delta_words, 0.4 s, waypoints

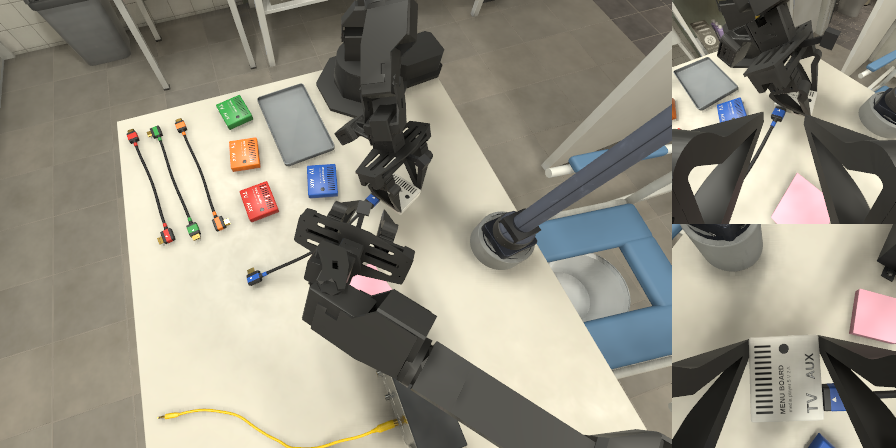R 117 543 287, 29 88 -38, -65 -11 -75, 59. L 43 464 216, 29 59 75, 92 5 -39, 37. Camera 623, -1 92 39, 100 1 0

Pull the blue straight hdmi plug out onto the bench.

R right 4 up 11 tipnear 4 ccw 12 tipleft 3 close 5 L right 4 down 21 away 11 tipnear 1
